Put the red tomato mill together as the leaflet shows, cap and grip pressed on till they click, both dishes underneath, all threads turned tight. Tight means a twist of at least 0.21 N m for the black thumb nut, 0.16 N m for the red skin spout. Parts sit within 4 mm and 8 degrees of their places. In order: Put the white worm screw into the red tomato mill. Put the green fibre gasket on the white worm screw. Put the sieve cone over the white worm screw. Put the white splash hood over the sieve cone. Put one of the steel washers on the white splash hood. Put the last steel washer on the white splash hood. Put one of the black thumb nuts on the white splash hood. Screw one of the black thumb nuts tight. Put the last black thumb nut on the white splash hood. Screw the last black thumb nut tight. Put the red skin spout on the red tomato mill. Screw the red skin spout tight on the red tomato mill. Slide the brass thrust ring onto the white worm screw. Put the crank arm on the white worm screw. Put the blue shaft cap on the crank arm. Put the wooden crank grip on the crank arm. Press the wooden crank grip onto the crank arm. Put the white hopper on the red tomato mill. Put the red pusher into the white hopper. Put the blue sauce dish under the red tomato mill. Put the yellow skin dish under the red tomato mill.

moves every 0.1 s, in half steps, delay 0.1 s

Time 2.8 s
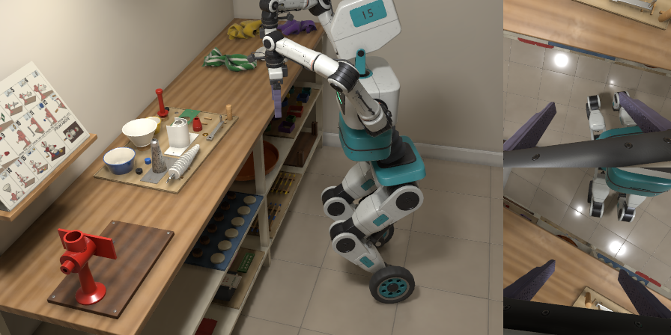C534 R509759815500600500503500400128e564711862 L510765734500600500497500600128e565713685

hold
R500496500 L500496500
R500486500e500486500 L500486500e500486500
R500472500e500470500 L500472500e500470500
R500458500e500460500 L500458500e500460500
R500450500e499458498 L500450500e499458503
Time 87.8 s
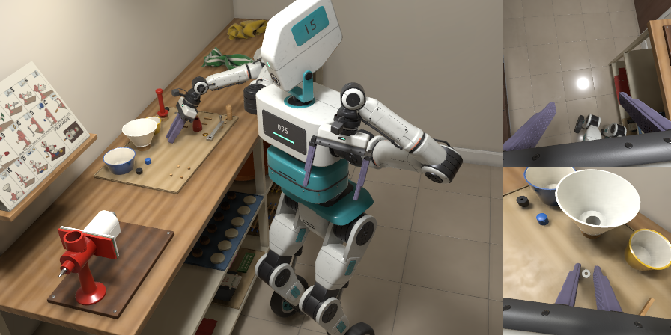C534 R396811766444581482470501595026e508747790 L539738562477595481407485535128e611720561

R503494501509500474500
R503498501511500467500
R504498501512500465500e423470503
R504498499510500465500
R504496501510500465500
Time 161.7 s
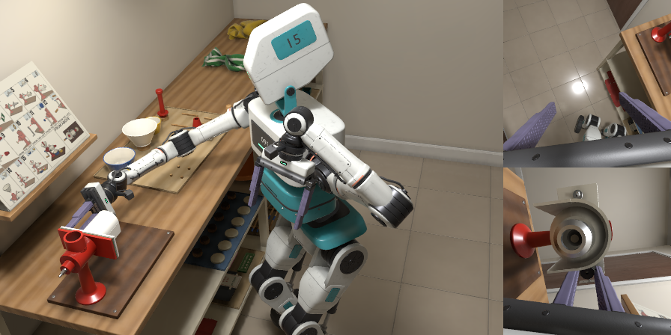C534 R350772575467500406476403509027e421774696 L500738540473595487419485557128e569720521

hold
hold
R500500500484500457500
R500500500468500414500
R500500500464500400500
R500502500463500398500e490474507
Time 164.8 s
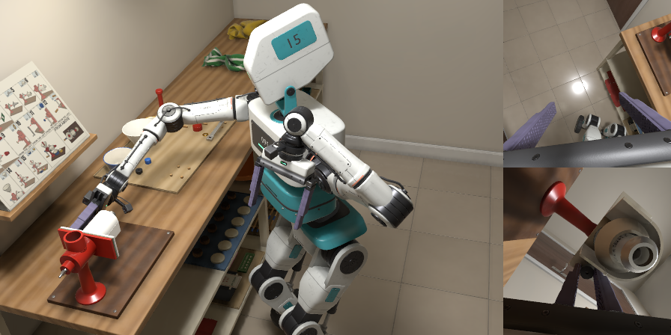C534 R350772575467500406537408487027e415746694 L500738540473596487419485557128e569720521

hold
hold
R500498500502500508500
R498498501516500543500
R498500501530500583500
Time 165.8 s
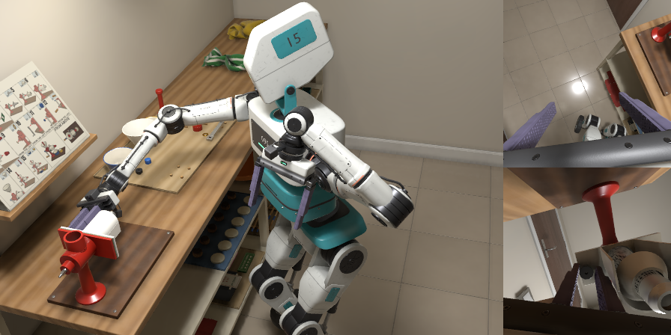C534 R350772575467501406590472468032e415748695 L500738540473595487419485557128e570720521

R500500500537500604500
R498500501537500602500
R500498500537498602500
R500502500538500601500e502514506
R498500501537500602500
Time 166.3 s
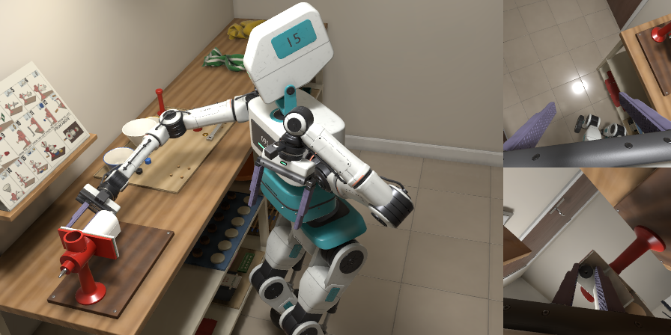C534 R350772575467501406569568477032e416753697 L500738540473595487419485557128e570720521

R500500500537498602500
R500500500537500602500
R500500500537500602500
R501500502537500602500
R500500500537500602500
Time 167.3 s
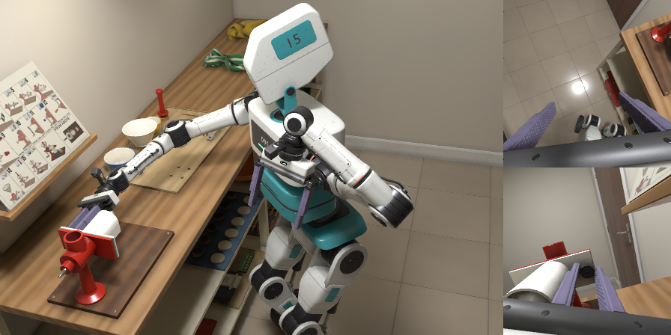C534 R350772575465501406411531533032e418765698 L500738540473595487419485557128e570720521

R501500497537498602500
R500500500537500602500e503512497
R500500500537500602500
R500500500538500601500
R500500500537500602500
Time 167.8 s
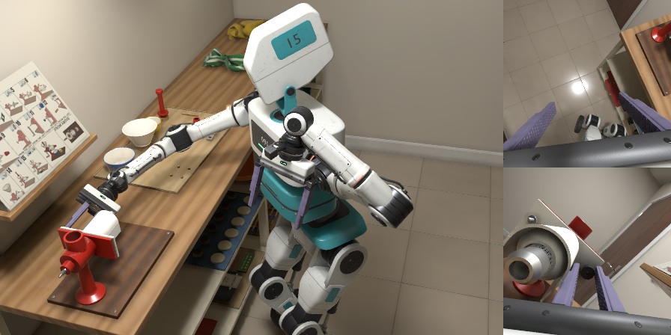C534 R350772575466500406429434525032e420769697 L500738540473595487419485557128e569720521

R500500500534498594500
R500502500521500558500
R500500500507500521500
R500500500501500502500
R498500501499500498468
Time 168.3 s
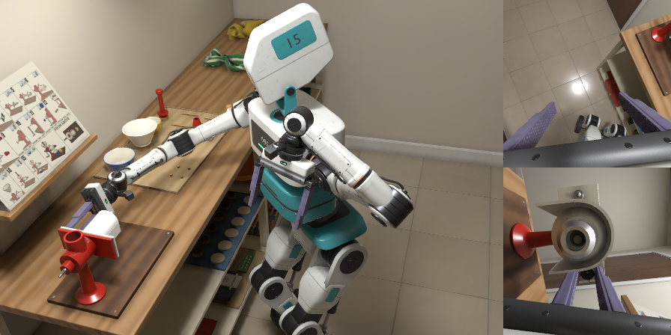C534 R350772575467500406476403509032e421773696 L500738540473595487419485557128e569720521

hold
R500500500
hold
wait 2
R502500499487500458500
R502500499471500417500
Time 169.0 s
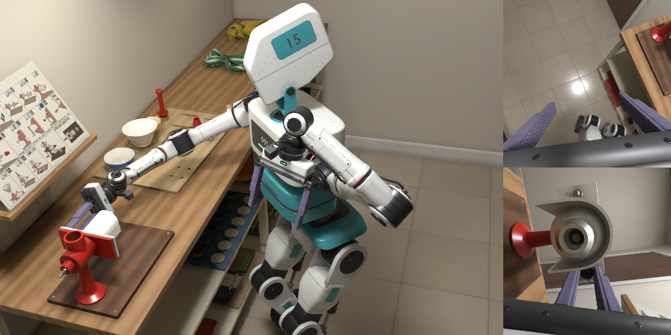C534 R350772575467500406476403509027e421773696 L500738540473595487419485557128e569720521

R502500499465500402500
R502500499464500400500
R502500499465500402500
R502502499465500402500
R502502499465500402500
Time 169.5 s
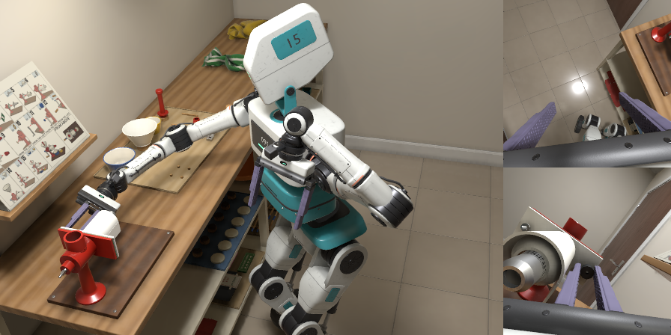C534 R350772575466500406413463531027e419769697 L500738540473596487419485557128e569720521

R502502499464502400500
R502502499464502400500
R502502499465500402500
R504502499465500402500
R504502499464500400500e495474506
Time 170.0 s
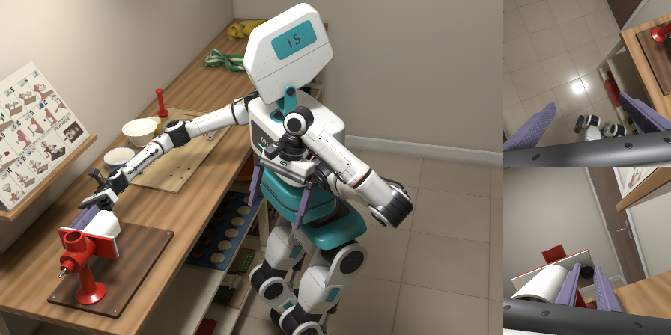C534 R350772575466500406423558528027e418764698 L500738540473595487419485557128e569720521

R504502499464500400500
R504502499464500400500
R504502499463500398500
R500500500465500398500
R498502501466500400500
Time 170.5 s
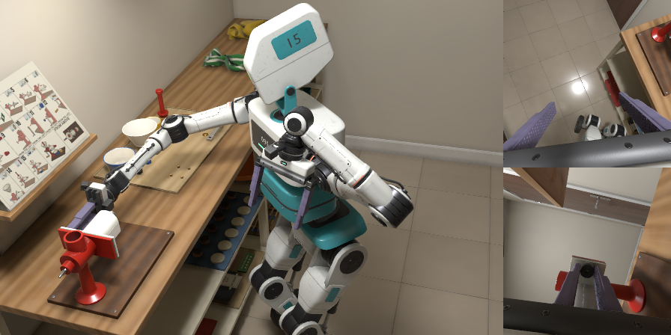C534 R350772575466500406504600498027e417759698 L500738540473595487419485557128e570720521

R498502501465500402500
R500504500464500400500
R500504500466502406500
R502504499479500440500
hold
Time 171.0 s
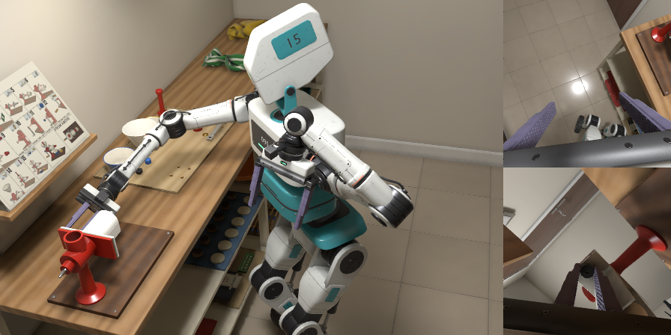C534 R350772575466500406580553471028e416754697 L500738540473595487419485557128e569720521

hold
hold
R504502499487500458500
R504502499471500415500
R504502499465498402500e496474489
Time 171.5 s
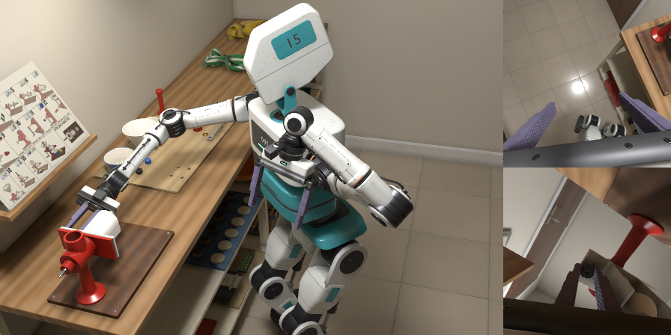C534 R350772575466501406589532468027e416752697 L500738540473595487419485557128e569720521

R504500499462498401500
R504498499463500398500
R502498499466500406500
R501498497479500442500
hold
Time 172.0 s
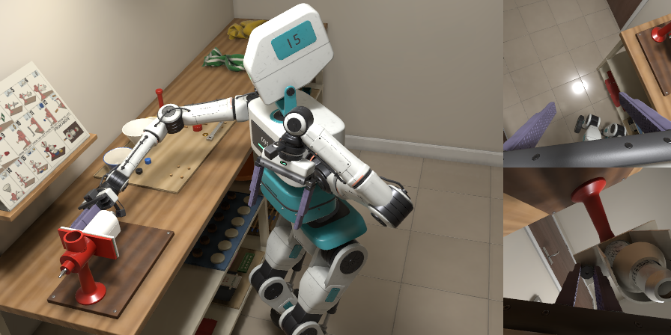C534 R350772575466501406575439473026e415747695 L500738540473596487419485557128e569720521

R502498499498500494500
hold
hold
R501498497499500498510
R501498497499500498506
hold
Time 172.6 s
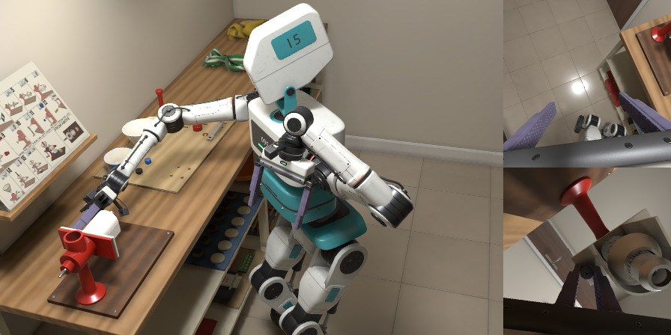C534 R350772575466501406569433475026e415747695 L500738540473595487419485557128e569720521

hold
R500500500
hold
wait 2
R507502523
R516502550500500500504
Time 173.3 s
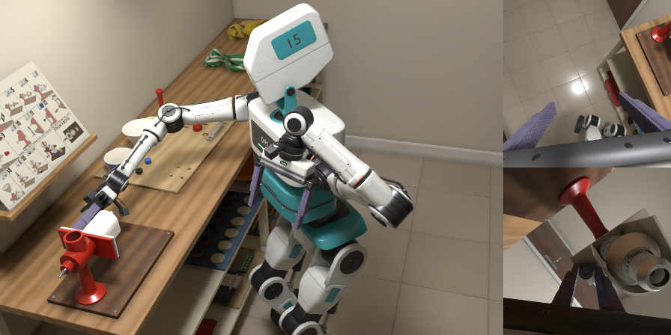C534 R350772575466501406569432475032e415747695 L500738540473595487419485557128e569720521

R519500574505502503500e503488583
R521502586514504506500
R517504579525506511500
R511506568530508514500
R509508560532508515500
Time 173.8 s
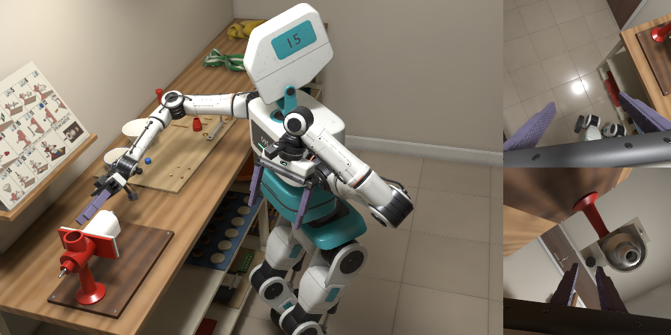C534 R355773593463509408571438466036e417744717 L500738540473595487419485557128e569720521

R509510560535504516500
R511508562536500516500
R512504563536500516500e520432536
R512508565535498516500
R513510567534494514500e525444532
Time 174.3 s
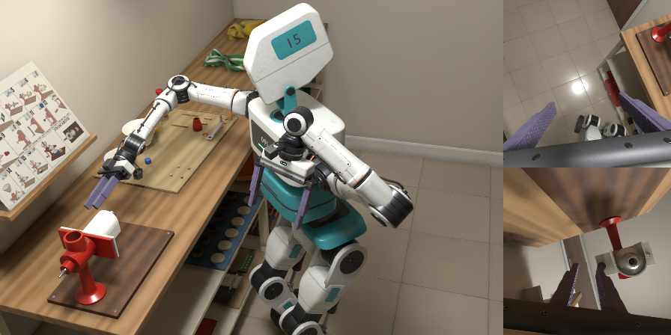C534 R357774611456531416577464447036e422736731 L500738540473596487419485557128e569720521

R512506565536492514500e524474536
R516508564536490514500e523502541
R517508566533486512500e526506542
R517508568533484511500
R517506566533482511500
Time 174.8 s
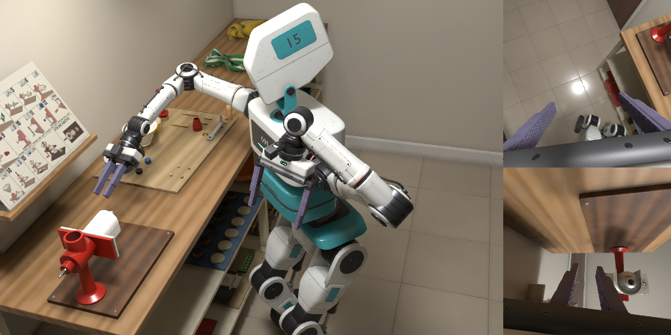C534 R361777629457551426584493446036e430730742 L500738540473596487419485557128e570720521

R515506567533482511500
R515508567533480511500
R517508566530480509500
R515506567530478507500
R515508567532476507500
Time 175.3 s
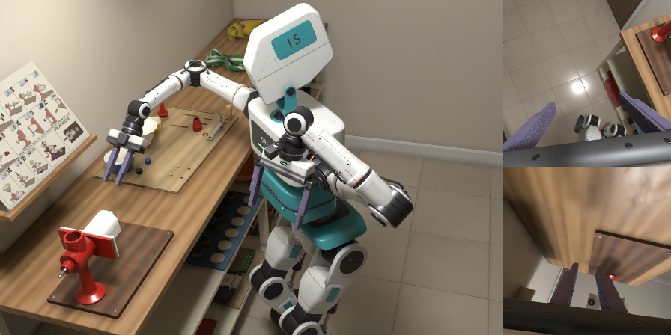C534 R365778648463568436592516464036e436731751 L500738540473596487419485557128e569720521

R515508567531476505500
R514508565528476504500e512494511
R516510564528476504500e511492509
R514510565530474501500
R514510563529474499500
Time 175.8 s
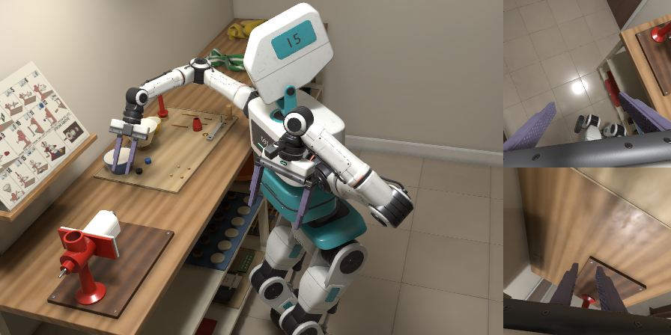C534 R370780666472582449596527492036e440731755 L500738540473595487419485557128e570720521

R511508562527474500500
R512510563529474499500
R511512562529474497500
R511512560528474495500
R509514560527474493500
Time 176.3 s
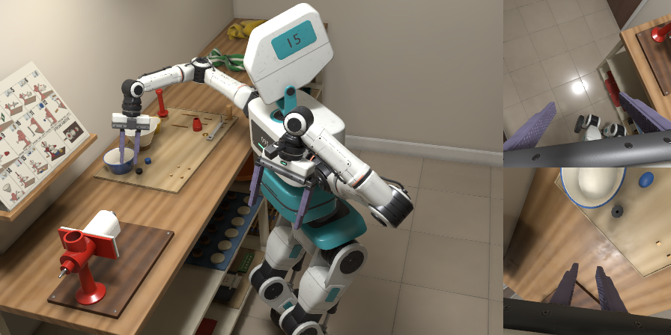C534 R373783684484593467594525524036e440730755 L500738540473595487419485557128e569720521

R506516559527474493500
R504518558527474493500
R504520558529474491500e488482483
R502526558527476492500
R496546554521480493500
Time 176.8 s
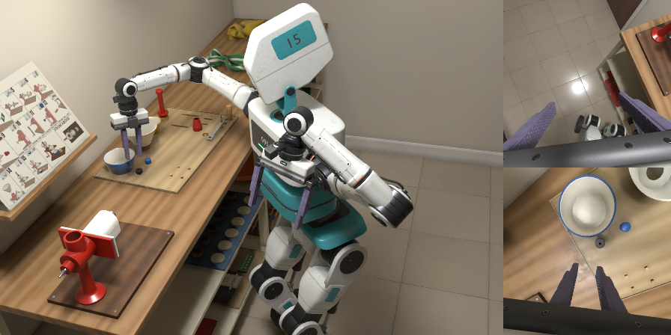C534 R375788700496599489585509551036e438728752 L500738540473595487419485557128e569720521

R496568547515486495500
R496568527
R499554509
R500530500500500500500
hold
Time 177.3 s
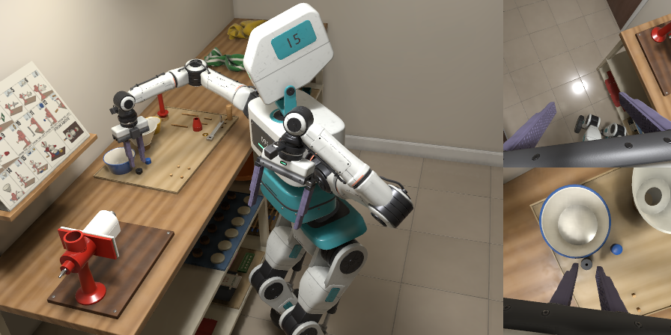C534 R374803709500600501579500561036e436731751 L500738540473595487419485557128e570720521

hold
hold
hold
R498514501
R496530501498500501500
R497536503
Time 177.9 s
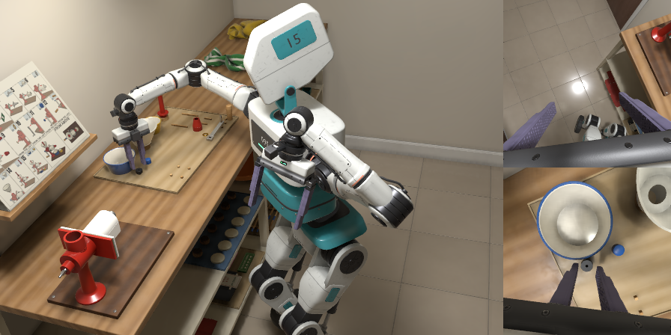C534 R374805709500600501579500561036e436731751 L500738540473595487419485557128e570720521

R499532503
R500520500
hold
hold
R500498500500500500464
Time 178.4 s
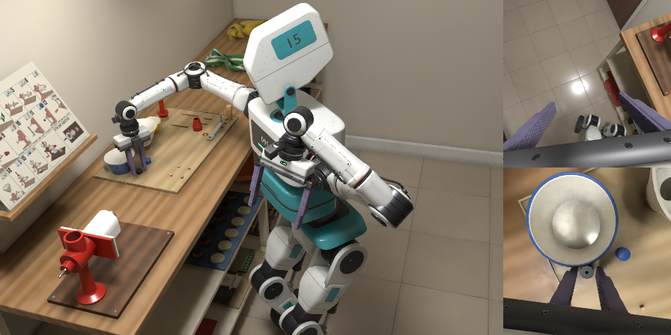C534 R373812710500600500579500561036e436733751 L500738540473595487419485557128e570720521

hold
hold
hold
hold
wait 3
R499478498
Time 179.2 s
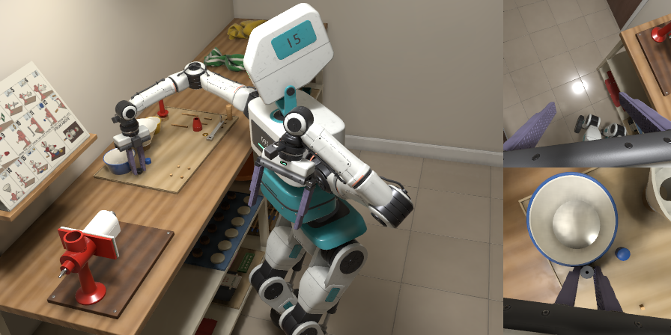C534 R373811710500600500579500561027e436733751 L500738540473595487419485557128e570720521

R500454494498498501500e504482501
R500446479495488504500
R499454463492478509500
R500468454489470512500
R502478453487468512500
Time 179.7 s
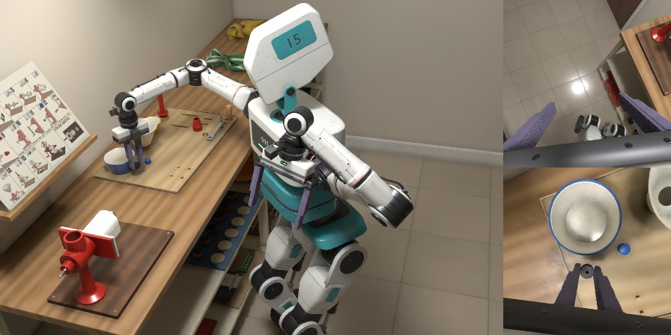C534 R373801705497600496574505567027e437730751 L500738540473596487419485557128e569720521

R501484451485468513500
R501486451485466513500
R503488451488466514500
R503488451488468516500
R503490451488468516500
